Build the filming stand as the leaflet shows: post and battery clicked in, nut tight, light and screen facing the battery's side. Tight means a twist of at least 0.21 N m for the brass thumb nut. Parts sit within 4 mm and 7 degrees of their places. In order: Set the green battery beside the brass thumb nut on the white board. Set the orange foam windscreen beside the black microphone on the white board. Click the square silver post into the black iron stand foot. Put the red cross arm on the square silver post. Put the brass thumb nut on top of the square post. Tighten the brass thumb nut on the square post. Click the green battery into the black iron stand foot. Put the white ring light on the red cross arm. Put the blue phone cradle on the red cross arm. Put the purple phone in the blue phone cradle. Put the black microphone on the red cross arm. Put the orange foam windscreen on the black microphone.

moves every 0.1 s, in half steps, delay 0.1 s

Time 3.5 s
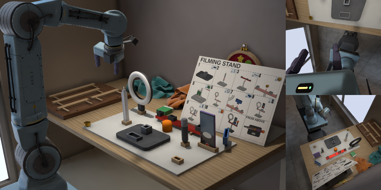C519 R469602608493593536583526450072e415538533

hold
B505500500
B515500500
B524500500
B524500500
B514500500
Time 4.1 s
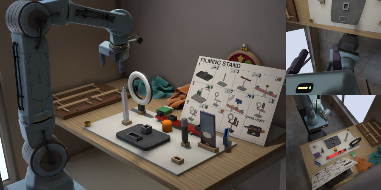C519 R475602613493593536583526450072e421538538

hold
hold
hold
hold
hold
R500496500
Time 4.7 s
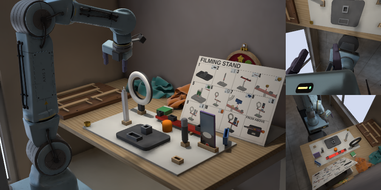C519 R476602613493593536583526450072e422538539

R500484500e500484500
R500468500e500466500
R500456500e500456500
R500448500e498456500
R500448500e498458500
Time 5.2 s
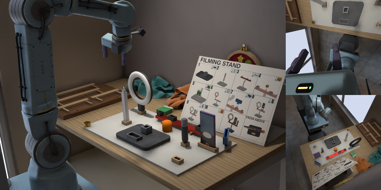C519 R476592614493593536583526450072e422530539

R500456500e500460500
R500464500e502460500
R500476500e502460500
hold
hold
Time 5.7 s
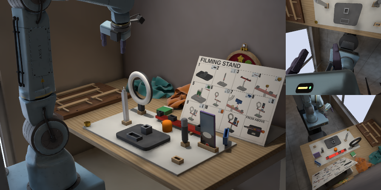C519 R476584613493593536583526450072e422520539

hold
hold
R500498500
R500498500500498500495
R502496502500492498500
R504496504502480492500
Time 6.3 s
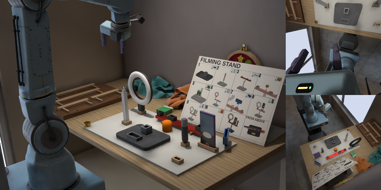C519 R476584613493593536583525451068e422521539

R506500508502464488500
R508504510502452484500
R512510516504442480500
R514512520506438478500
R516514522506438480500
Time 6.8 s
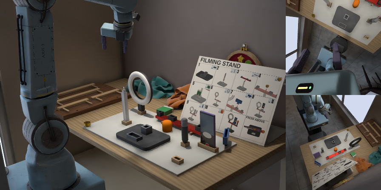C519 R478585616491593535599513490067e427521542

R518516524504438480500
R522516528506436478500
R522518530506436478500
R524518530506438480500
R524518534506438480500
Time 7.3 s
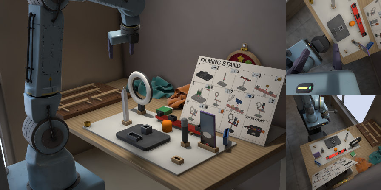C519 R483590624489593534588493547067e436523548

R526520536508436478500
R526522538508436478500
R528522538508438480500
R528522540508438480500
R528522540508438480500
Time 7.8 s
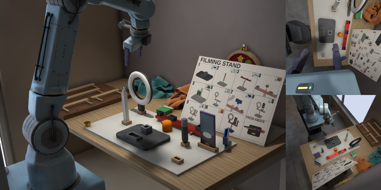C519 R491595634486593534543475587067e449527556

R528524542508438480500
R528528542508438480500
R526528542510438480500
R526528544510436480500e558534524
R526530546510438480500
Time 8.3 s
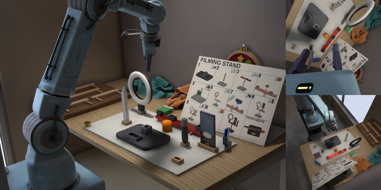C519 R498602645484593533482465592067e463535564

R528532546510438480500
R524534548510438480500
R524536546510438482500
R524538546512438482500
R522542548512436480500
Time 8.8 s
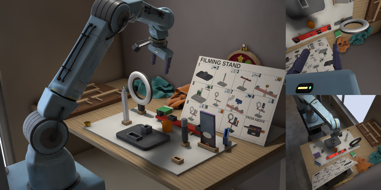C519 R505611658482593531429466561067e477548573

R520544548512438480500
R520546548512438482500
R520550546512438482500
R516554548514438482500
R514558548514438482500
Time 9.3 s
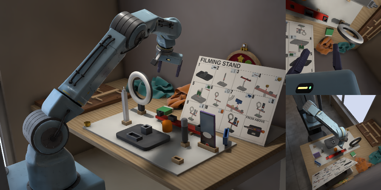C519 R511624671479593530403477506067e487564583

R514564546514438482500
R510570546514436480500
R508576546514438480500
R502582544514440482500
R498592542512446486500
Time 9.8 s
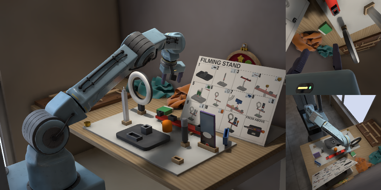C519 R514643683478593529414496448067e492584596

R494594538510458488500
R492588532506480494500
R492578524
R492554514
R494530506
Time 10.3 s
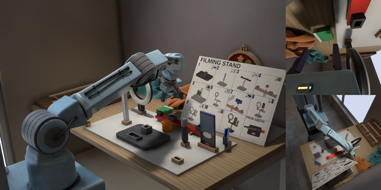C519 R512664691476593529430504429067e491600603

R498510502
R500504502
hold
hold
hold
R500512502
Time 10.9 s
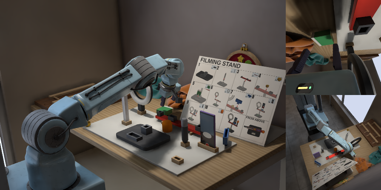C519 R511668692476593529430505429067e491602604

R500526506500502500500
R498544512
R496550514502502502500
R496546514
R498530510
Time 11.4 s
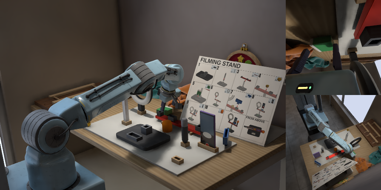C519 R511678694476592530429504430067e490611607

R498516506
hold
hold
hold
R500500500500500500460
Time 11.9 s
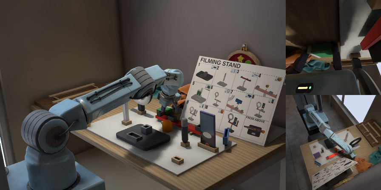C519 R511681695476592530429505430067e489613608

R500500500500500500460
R500500500500500500460
R500500500500500500460
R500500500500500500490
R500500500500500500490
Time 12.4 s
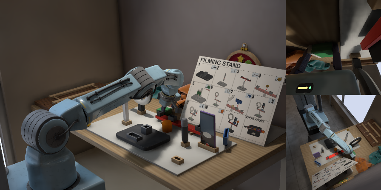C519 R511681695476592530429505430060e489613608

R500500500500500500490
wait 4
R500486500
R500470500
R500444498
R498422498500502500500e502450486
R494402498500506500500e502440484
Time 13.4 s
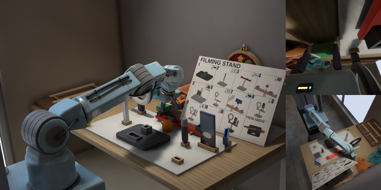C519 R511672695476592530428505430060e489606607

R492394500500510500500
R488392500500518500500
R484394500500524500500
R480398500500530500500
R476398502500534500500
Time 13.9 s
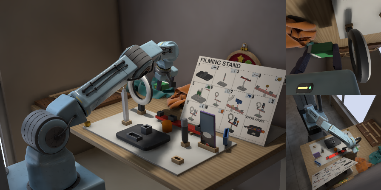C519 R508647695481592533420505440060e487590603

R468400502500538500500
R458404500500544500500
R446414500500552500500
R436428500500560500500
R430450500500564500500
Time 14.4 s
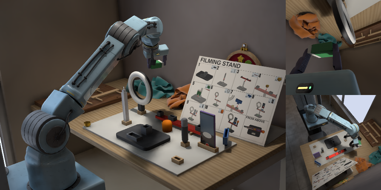C519 R496619696497592538402504482060e472563598

R428472498500562500500
R424498496500562500500e406448510
R420518494500564500500e394458518
R418536492500564500500e400476524
R422554490500562500500
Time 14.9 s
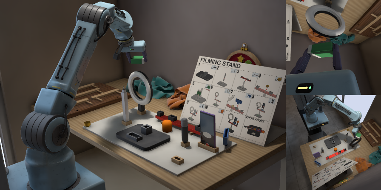C519 R475617695519592533409504540060e448550600

R426568490500558500500
R428576488500554500500
R436582486498552500500
R440584486498548500500
R444588486500544500500
